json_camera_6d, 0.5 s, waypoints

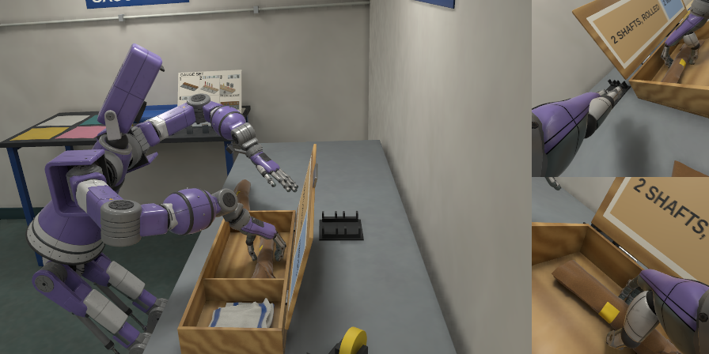R 0 230 1440, 10 91 40, 99 -13 4, 52, tips 15 13 124, 21 80 125, 4 80 126, -12 80 122. L 7 52 1717, 6 96 28, -81 -12 58, 29, tips 56 -104 74, 27 -143 96, 5 -154 102, -18 -145 98. Base. Camera 1628, -6 -93 -37
{"right": {"position": [0.000, 0.230, 1.440], "rotation": [-0.092, -0.395, 0.914, 0.991, -0.127, 0.045], "gripper": 0.052, "thumb": [0.015, 0.013, 0.124], "index": [0.021, 0.080, 0.125], "middle": [0.004, 0.080, 0.126], "ring": [-0.012, 0.080, 0.122]}, "left": {"position": [0.007, 0.052, 1.717], "rotation": [-0.586, 0.258, -0.768, -0.808, -0.117, 0.577], "gripper": 0.029, "thumb": [0.056, -0.104, 0.074], "index": [0.027, -0.143, 0.096], "middle": [0.005, -0.154, 0.102], "ring": [-0.018, -0.145, 0.098]}, "base": [0.000, 0.000, 0.000]}

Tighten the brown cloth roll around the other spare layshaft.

{"right": {"position": [-0.005, 0.183, 1.422], "rotation": [-0.092, -0.395, 0.914, 0.991, -0.127, 0.045], "gripper": 0.052, "thumb": [0.015, 0.013, 0.124], "index": [0.021, 0.081, 0.125], "middle": [0.004, 0.079, 0.125], "ring": [-0.012, 0.080, 0.122]}, "left": {"position": [0.007, 0.052, 1.717], "rotation": [-0.586, 0.258, -0.768, -0.808, -0.117, 0.577], "gripper": 0.029, "thumb": [0.056, -0.104, 0.074], "index": [0.027, -0.143, 0.096], "middle": [0.005, -0.153, 0.101], "ring": [-0.017, -0.145, 0.098]}, "base": [0.000, 0.000, 0.000]}
